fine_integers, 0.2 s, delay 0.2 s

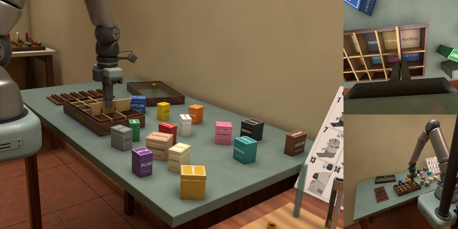R 395 93 79, -1 0 -100, 4 -100 0, 4. Base. Camera -101 -936 411, 56 77 -31, 81 -58 4
39544,9290,7872,31393,601,-136,391,0,0,0

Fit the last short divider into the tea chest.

39522,9267,6792,31425,603,-23,0,-1,-12,2
